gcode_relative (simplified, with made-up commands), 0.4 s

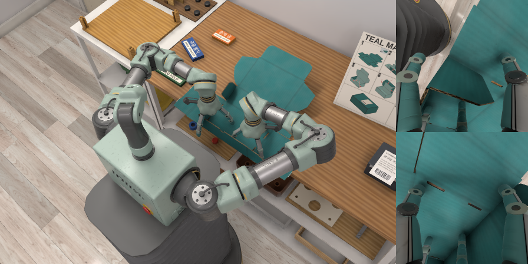R 409 -100 14, 0 0 -100, -100 -1 0, 142, tips 0 -82 147, 71 41 147, -71 41 146. L 393 97 14, 2 0 -100, 49 87 1, 142, tips 0 83 147, 71 -41 147, -71 -41 147. Base. Camera -248 -616 1346, 35 45 -83, 67 -74 -12

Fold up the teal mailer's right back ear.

T1 G91 G1 X12.0 Y-6.1 Z52.5 A5.6 B4.8 C-8.3 S133.4
T1 M100 (thumb) 0.0 -1.9 -0.8
T1 M100 (index) 5.6 2.7 -1.3
T1 M100 (middle) -6.0 2.0 -1.4
T2 G91 G1 X0.8 Y-0.2 Z-1.4
